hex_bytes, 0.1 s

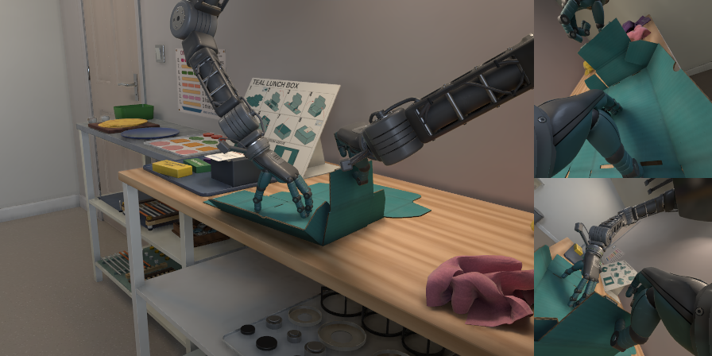R 168 247 978, 7 79 61, -33 -56 76, 28, tips 16 17 106, 16 77 107, 7 44 74, -10 40 66. L 31 375 1089, 4 100 3, -91 2 42, 96, tips 16 11 122, 21 -106 124, 4 -107 125, -13 -107 122. Base. Camera 1250, 0 27 96, 100 0 0

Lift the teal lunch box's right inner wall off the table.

7947107EB800800800B3C800800800800800800800800800800800800800800800800800800000800800800800800800800800800800800800800800800
